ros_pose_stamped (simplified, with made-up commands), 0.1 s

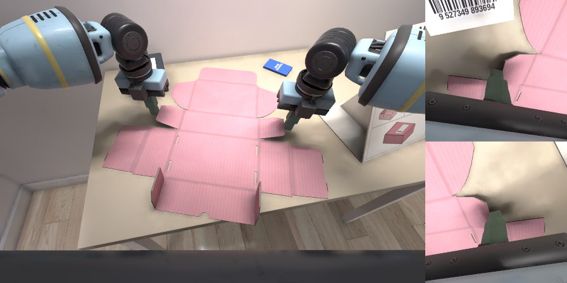R 540 -203 842, 1 6 -100, -15 -99 -6, 0. L 594 163 842, -2 -6 -100, -15 -99 6, 0. Base. Head 0 56. Camera 193 0 1274, 56 0 -83, 0 -100 0
right_pose: {position: {x: 0.5404, y: -0.2033, z: 0.8419}, orientation: {x: -0.997, y: 0.075, z: -0.001, w: 0.030}}
right_gripper: {position: 0.0000}
left_pose: {position: {x: 0.5941, y: 0.1632, z: 0.8416}, orientation: {x: 0.997, y: -0.076, z: -0.006, w: 0.028}}
left_gripper: {position: 0.0000}
base: {forward: 0.0000, left: 0.0000, turn_left: 0.000}
head: {pan: -0.001, tilt: 0.976}

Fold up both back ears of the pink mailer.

right_pose: {position: {x: 0.5424, y: -0.1875, z: 0.8599}, orientation: {x: -0.997, y: 0.074, z: -0.001, w: 0.035}}
right_gripper: {position: 0.0001}
left_pose: {position: {x: 0.5911, y: 0.1483, z: 0.8586}, orientation: {x: 0.996, y: -0.077, z: -0.007, w: 0.033}}
base: {forward: -0.0001, left: 0.0001, turn_left: 0.000}
head: {pan: 0.001, tilt: 0.977}
